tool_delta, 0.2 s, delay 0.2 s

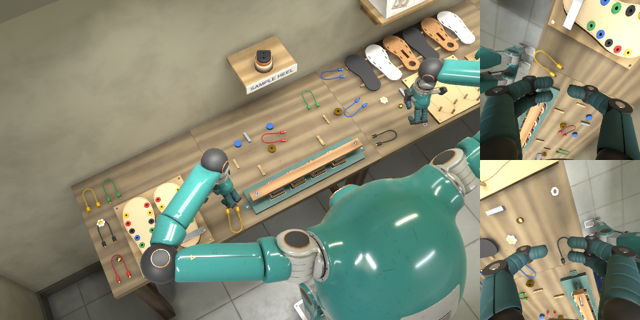R 500 1371 880, 1 100 0, 18 0 -98, 27, tips 0 -26 129, 12 18 130, -12 18 130. L -129 1332 577, 0 100 0, -77 0 64, 19, tips 0 19 129, 12 -17 131, -12 -17 131. Base. Camera 1475, -5 88 47, 100 6 0

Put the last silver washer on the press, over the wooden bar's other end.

R539495515500500513493t500505499i500499500m500498500 L500500500500500500501t500500500i500500500m500500500 B500500500
